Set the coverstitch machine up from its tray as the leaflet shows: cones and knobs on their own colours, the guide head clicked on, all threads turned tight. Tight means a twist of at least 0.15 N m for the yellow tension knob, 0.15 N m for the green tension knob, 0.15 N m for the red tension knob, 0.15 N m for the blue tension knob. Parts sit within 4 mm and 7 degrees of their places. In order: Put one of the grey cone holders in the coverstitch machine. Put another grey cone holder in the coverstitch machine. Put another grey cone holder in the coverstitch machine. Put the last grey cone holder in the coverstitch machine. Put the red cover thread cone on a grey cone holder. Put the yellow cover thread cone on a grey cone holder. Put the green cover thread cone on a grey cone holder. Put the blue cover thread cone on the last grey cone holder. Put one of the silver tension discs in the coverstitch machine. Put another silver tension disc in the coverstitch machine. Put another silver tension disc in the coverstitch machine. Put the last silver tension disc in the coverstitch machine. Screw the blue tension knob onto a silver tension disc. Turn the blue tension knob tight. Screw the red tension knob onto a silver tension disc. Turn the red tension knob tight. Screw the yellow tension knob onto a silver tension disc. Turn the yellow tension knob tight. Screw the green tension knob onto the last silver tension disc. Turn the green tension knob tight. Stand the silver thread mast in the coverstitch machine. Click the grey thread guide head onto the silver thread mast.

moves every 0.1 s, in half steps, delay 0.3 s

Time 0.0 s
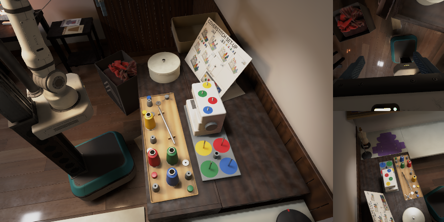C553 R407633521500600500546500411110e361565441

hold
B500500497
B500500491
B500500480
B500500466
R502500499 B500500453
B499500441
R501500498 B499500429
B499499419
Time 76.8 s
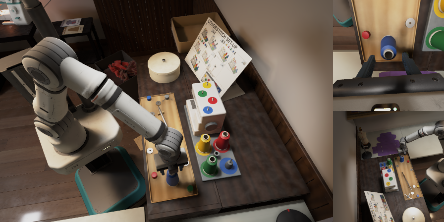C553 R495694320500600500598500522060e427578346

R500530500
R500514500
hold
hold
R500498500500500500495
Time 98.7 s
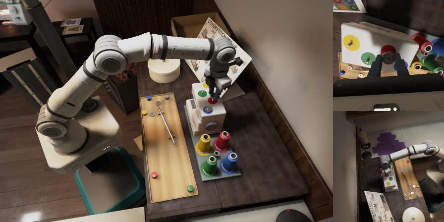C553 R543669393500600500547500412029e452598377

R500512500
R498520501
R500522500
R500522500
R500522500
R500518500
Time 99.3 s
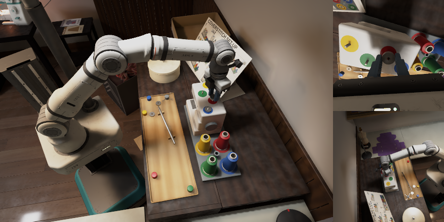C553 R543672393500600500547500412029e453598377

R500510500
hold
hold
R500502500500502500513
hold
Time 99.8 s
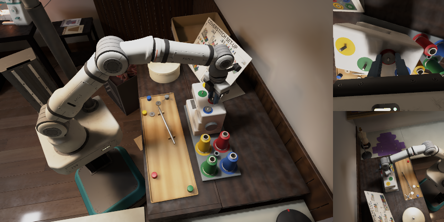C553 R543676393500600500547500412029e453599378

R500500500500500500500
hold
hold
hold
hold
hold
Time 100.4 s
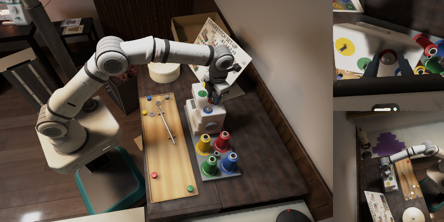C553 R543676392500600500546500411042e453599378

R498484501
R498458501
R490438503
R478434504
R459450508
R437476512
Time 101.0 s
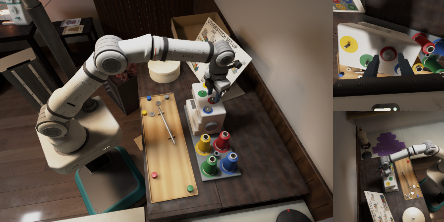C553 R543670393500600500546500411042e453598377

R420506518500502500500
R406530522
R400542521500502500500
R400546521501504502500
R400548521
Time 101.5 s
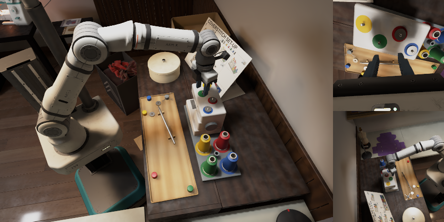C553 R527664396500600500546500411042e441587378

R400548521500502500500
R400546521500502500500
R400546521501504502500
R402550521
R404552520500502500500
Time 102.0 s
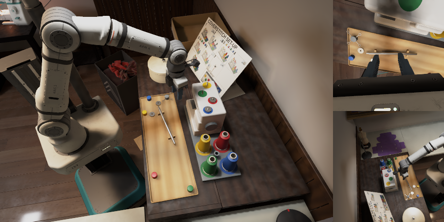C553 R501677402500600500544500410042e423576378

R411560518500502500500
R427570515
R449584511501502502500
R469596507
R484594503500502500500
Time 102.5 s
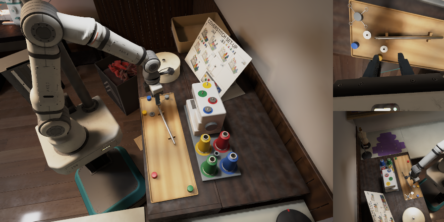C553 R475691408500600500541500409042e412571380

R494578502
R498550501
R500520500
hold
hold
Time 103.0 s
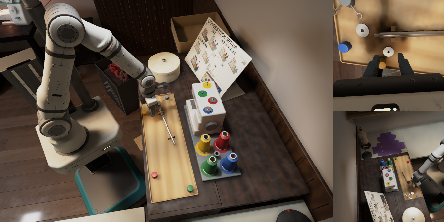C553 R469714409500600499540500408042e423577387

hold
R500510500
R500522500
R500530500
R500528500
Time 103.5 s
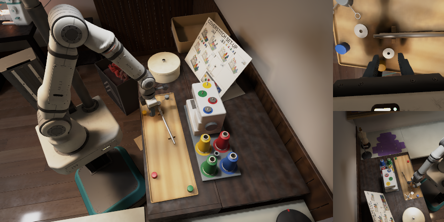C553 R469715409500600500540500408042e425578388

R499520498
R500512500
hold
R500502500
hold
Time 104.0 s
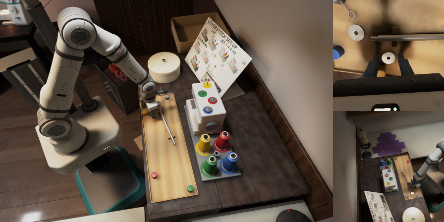C553 R469722409500600500540500408042e429581390

hold
R500498500500500500495
hold
R500500500
R500500500500500500495
hold
R500500500500500500495
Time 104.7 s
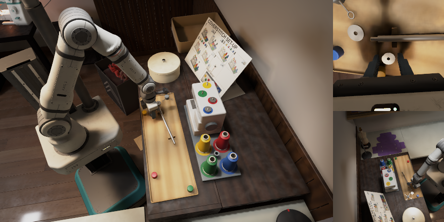C553 R469722409500600500540500408037e430582390

hold
R500500500500500500495
hold
R500500500500500500495
R500496500
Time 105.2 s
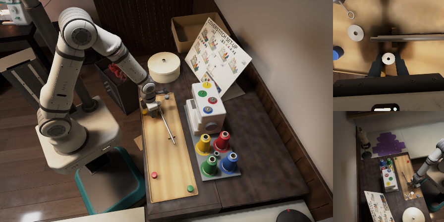C553 R469722409500600500540500408028e430582390

R502474499500500500504
R508448498
R522424498500496500500
R541412498500492500500
R560414497501490502500
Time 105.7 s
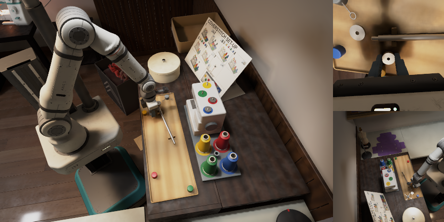C553 R470719409500600500540500408027e428581389

R571422493501490502500
R579428493500488500500
R581430493499486498500
R581430493499486498500
R581430493500486500500
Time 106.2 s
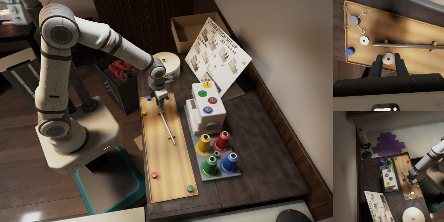C553 R484697408499600500547501412027e421575383

R582432494500486500500
R582432494500486500500
R582432494500486500500
R583430492499486498500
R581436493499488498500
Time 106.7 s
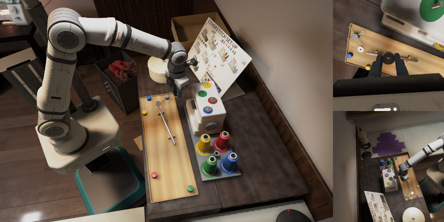C553 R506678406499600500558501419027e426577381

R577446494500490500500
R567474495500494500500
R553504495500496500500
R529530500
R513542500
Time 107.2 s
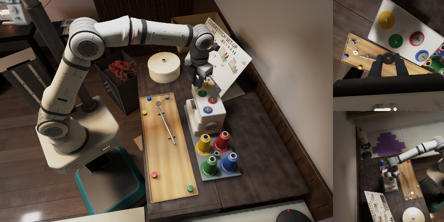C553 R527662404499600500567501426027e438585381

R502530499
hold
hold
hold
R501506502
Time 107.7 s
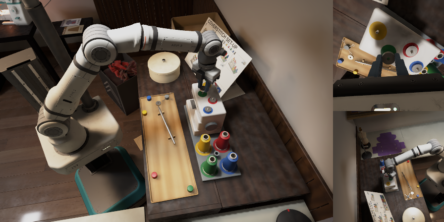C553 R533669403499600500568501427027e445591381

R501512502
R500520500
R500524500
R500524500
R500522500
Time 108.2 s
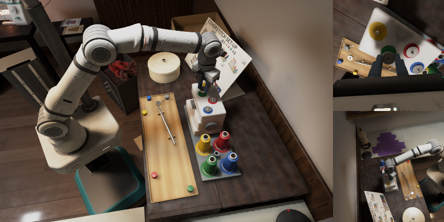C553 R533670403499600500568500426027e445591381

R500516500
R500510500
hold
hold
R500502500500500500515
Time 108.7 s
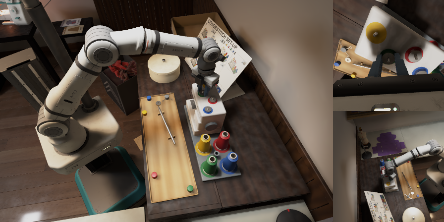C553 R533676403499600500568501426027e446592382

hold
hold
hold
hold
hold
R500498500
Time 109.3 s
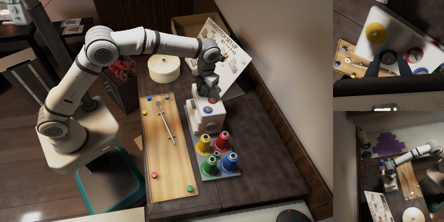C553 R533676403499600500568500426042e446593382

hold
R498484499
R498460499
R492442500
R480438502
R462456505500498500500
R442488507
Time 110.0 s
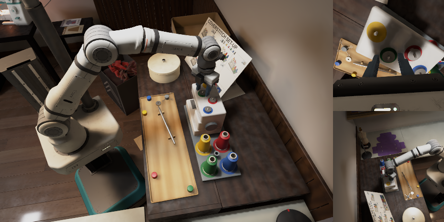C553 R533672403499600500568500426042e445591382

R427522507500496500500
R419548507500494500500
R415560511500494500500
R415564517500494500500
R418564524500494500500
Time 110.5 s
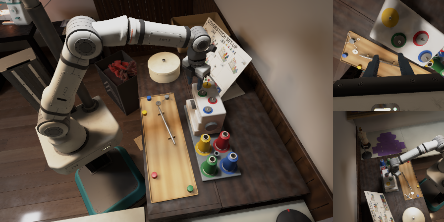C553 R521666405500600500569500428042e435583381

R422566532501494502500
R428566540501494502500
R431566550500494500500
R435564555500494500500
R437566554500494500500
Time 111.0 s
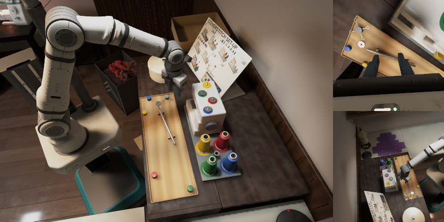C553 R499683410500600500573500432042e424577382

R444572550
R454580543501496502500
R467576529
R484566515
R495542506
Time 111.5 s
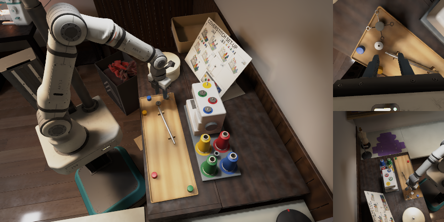C553 R482701424500600499576499435042e423578391

R498520501
hold
hold
hold
R500510500
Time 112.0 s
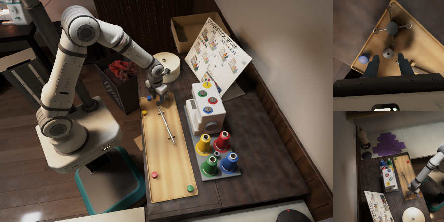C553 R478715428499600500577500436042e429584397

R500520500
R500528500
R500528500
R500520500
R500512500
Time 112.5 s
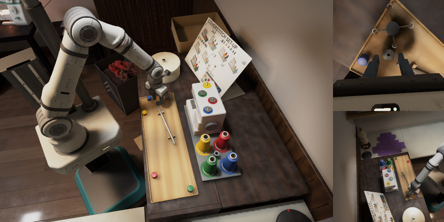C553 R478718428499600500577500436042e430585398

hold
hold
R500500500
hold
R500500500499498498495
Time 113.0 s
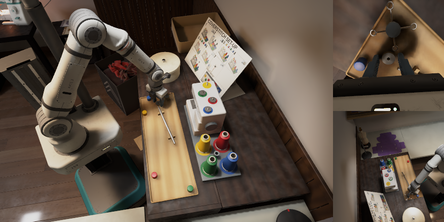C553 R477722428499600500577500436042e433588400

hold
R500500500500500500500
hold
R500500500500500500495
hold
R500498500500500500495
hold
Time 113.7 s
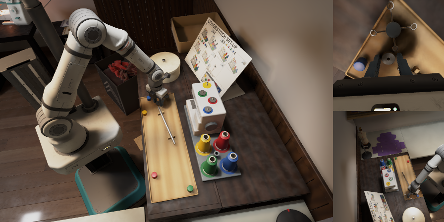C553 R478722428500600500578500437037e433588400

R500500500500500500495
hold
R500496500500500500495
R500470500
R500440500
R499412498
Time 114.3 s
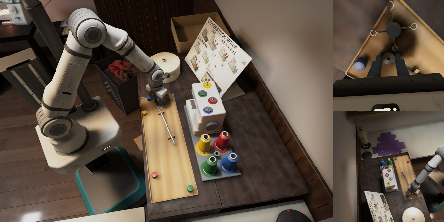C553 R477722428500600500578500437029e433588400

R500396500500496500500
R508390498500494500500
R516394497501494502500
R536406494501494502500
R555418490500492500500
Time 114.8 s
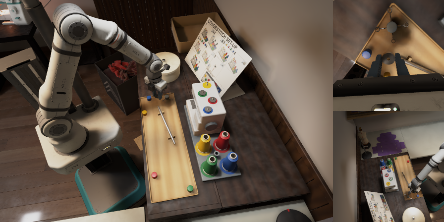C553 R478705428500600500578500438029e423579394

R575434486500492500500
R589444484500492500500
R599454483500492500500
R603456482499490498500
R603458482499490498500
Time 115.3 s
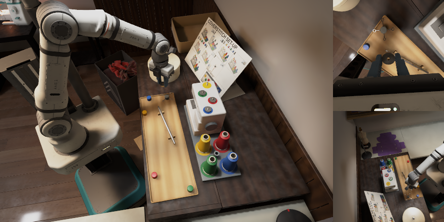C553 R489681426500600500582500443029e419575387

R603458482499492498500
R603458482500492500500
R603460482500492500500
R595476482
R583494486499496498500
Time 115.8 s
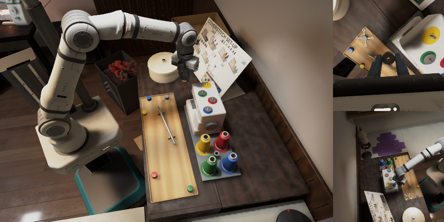C553 R516669421500600500587500450029e434584387

R555518490
R526534496
R508526500
hold
hold
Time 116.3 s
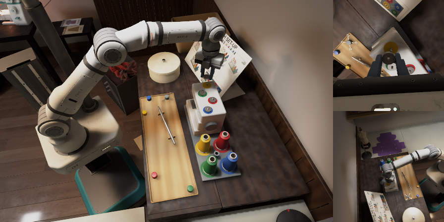C553 R539665416499600500589501454029e451599388

hold
hold
R498504501
R498512501
R500518500
R500522500
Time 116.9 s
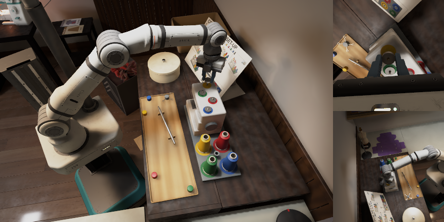C553 R540668416500600500589500454029e452600388

R500524500
R500522500
R500516500
R500510500
hold
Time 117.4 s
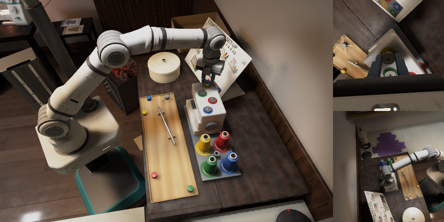C553 R540673416500600500589500454029e452601388

R500502500
hold
hold
R498500501500500500513
hold
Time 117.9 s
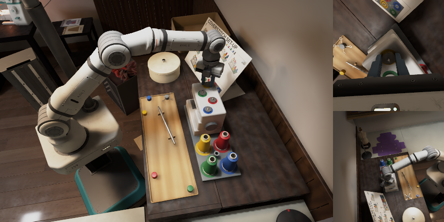C553 R540676416500600500589500454029e453601389

hold
R500498500
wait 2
R500494500
R498472501
R492452500
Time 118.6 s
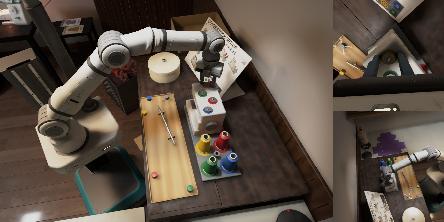C553 R539676416500600500589500454042e452601389

R473446506500498500500
R452456512500494500500
R425482520500488500500
R405508524500484500500
R397524526500482500500
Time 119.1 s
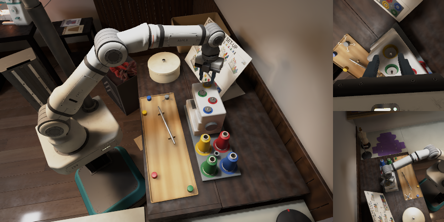C553 R537668417500600500589500455042e449598388

R397530526500480500500
R397532526501478502500
R397532526499476502500
R397532526498476501500
R397534526500476500500
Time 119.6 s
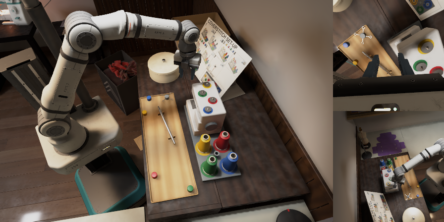C553 R513670424501600500595499468042e432583388

R397534526501476502500
R399534526501476502500
R405542526501478502500
R415552521500478500500
R434566517500480500500
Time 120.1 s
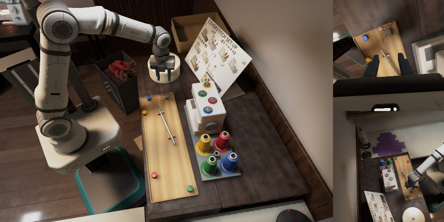C553 R486679431500600500599500490042e417575389

R453582512501482502500
R473596508501486502500
R488602503500488500500
R496586501500492500500
R500564500
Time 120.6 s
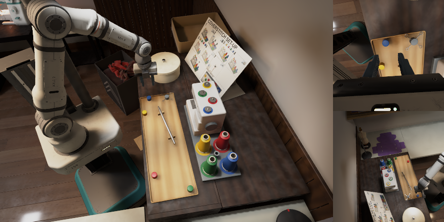C553 R466695437500600500600500509042e412574393

R499534498
hold
hold
hold
R502510501500500500496
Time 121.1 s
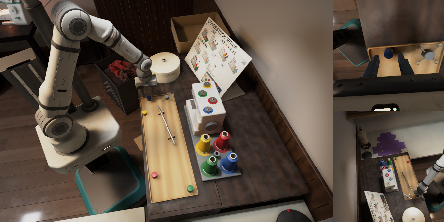C553 R464715437500600499599501515042e422581401

R502522499
R500530500
R500530500
R500522500
R500512500
